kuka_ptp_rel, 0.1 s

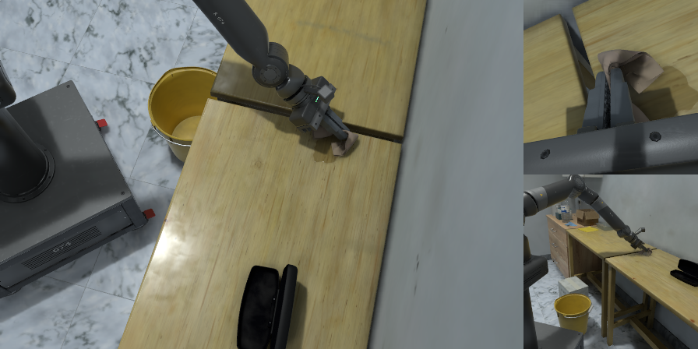R joints 13 70 -33 78 8 -8 -147, 712 -510 708, 45 -64 -62, -82 -58 1, 3. Camera 271 -885 1700, 22 34 -91, 86 -50 2

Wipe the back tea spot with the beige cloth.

PTP_REL {A1 0.77, A2 -0.04, A3 0.45, A4 -0.19, A5 -0.53, A6 -0.36, A7 0.01}
GRIP(0.1)
